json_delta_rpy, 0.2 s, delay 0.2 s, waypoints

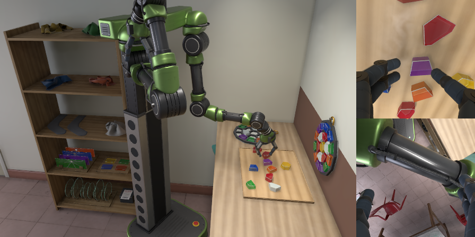R 232 -345 1566, 0 0 -100, 100 0 0, 126, tips 0 -75 146, 12 74 147, -12 74 147. L 495 356 877, -1 0 -100, 79 62 0, 47, tips 0 33 145, 12 -31 147, -12 -31 147. Base. Camera 981 -1061 1855, -56 69 -46, 78 62 -2

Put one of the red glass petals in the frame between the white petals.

{"right": {"position": {"x": 0.2, "y": 0.6, "z": 0.1}, "rotation": {"roll": 0.0, "pitch": -0.1, "yaw": 0.0}}, "left": {"position": {"x": 75.1, "y": -120.9, "z": -10.5}, "rotation": {"roll": 0.0, "pitch": -0.5, "yaw": -21.3}, "grip": 0.39, "thumb": {"thumb_x": 0.0, "thumb_y": 0.1, "thumb_z": 0.0}, "index": {"index_x": 0.0, "index_y": -0.2, "index_z": 0.0}, "middle": {"middle_x": 0.0, "middle_y": -0.2, "middle_z": 0.0}}, "base": {"forward": 0.3, "left": -0.5, "turn_left": 0.0}}
